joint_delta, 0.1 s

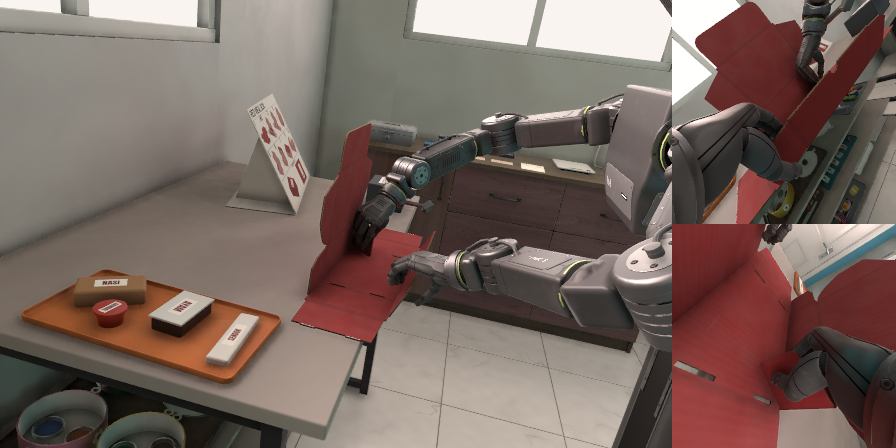R joints 71 36 -95 85 81 -27 -29, 581 -68 827, 30 2 -95, 29 95 11, 0, tips 15 30 101, 17 40 105, 3 35 104, -9 33 100, -19 38 91. L joints 45 66 -84 126 -12 -34 80, 448 151 846, 37 -21 -90, -79 45 -43, 40, tips 12 -13 105, 17 -65 105, 3 -66 105, -10 -66 102, -23 -68 91. Torso joints 710. Base. Camera 407 1018 1261, 21 -92 -34, -96 -26 12

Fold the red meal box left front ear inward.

R490489499477528499471500t503534479i497476486m502490494r500499499l496502501 L504496500491506505497501t500500500i500500500m500500500r500499500 T499
